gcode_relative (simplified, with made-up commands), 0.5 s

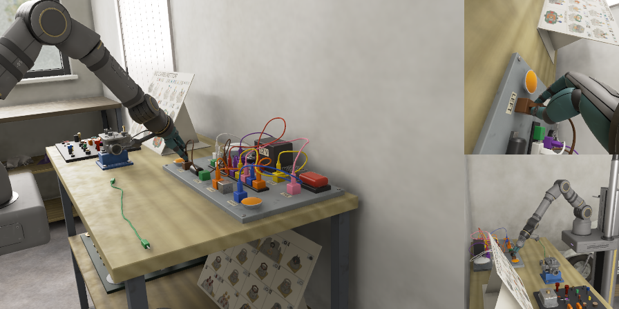R 580 191 52, 45 -19 -87, 48 88 5, 0, tips 12 31 104, 14 48 106, 6 38 53. Base. Camera 137 -942 378, 45 85 -26, 87 -48 -6

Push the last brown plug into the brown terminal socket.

G91 G1 X0.0 Y0.0 Z0.0 A0.0 B0.0 C0.0 S4.7
M100 (thumb) -1.1 -20.1 6.4
M100 (index) -3.1 21.3 7.2
